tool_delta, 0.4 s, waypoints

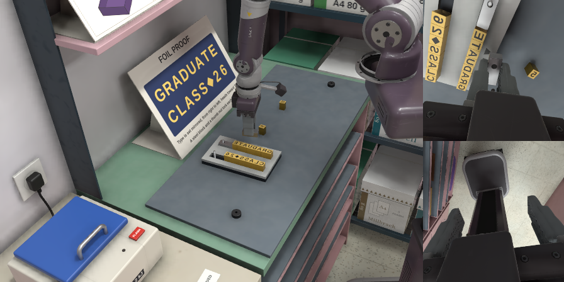R 641 630 1118, 0 100 0, 100 0 -2, 94. L 54 835 1122, 0 100 1, 27 -1 96, 18. Base. Camera 1783, -4 61 79, 100 7 0

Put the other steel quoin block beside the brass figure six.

R500500500 L572432504501500522482 B500500500
